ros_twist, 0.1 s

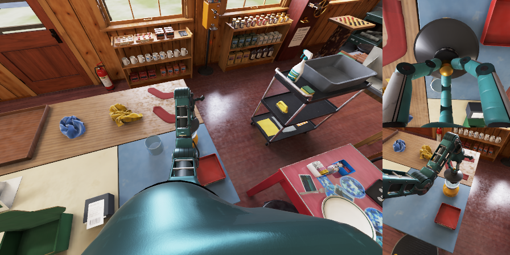R 604 -157 1079, 0 0 -100, -90 44 0, 20, tips 0 -18 152, 16 9 152, -16 9 152. Camera 100 -22 1710, 55 -18 -81, -31 -95 0

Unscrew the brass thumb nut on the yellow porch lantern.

twist: {linear: {x: 0.001, y: 0.003, z: 0.004}, angular: {x: 0.00, y: 0.00, z: -0.97}}
gripper: {position: 0.022}
thumb: {thumb_x: 0.000, thumb_y: 0.000, thumb_z: 0.000}
index: {index_x: 0.013, index_y: 0.007, index_z: 0.003}
middle: {middle_x: -0.015, middle_y: 0.008, middle_z: 0.003}
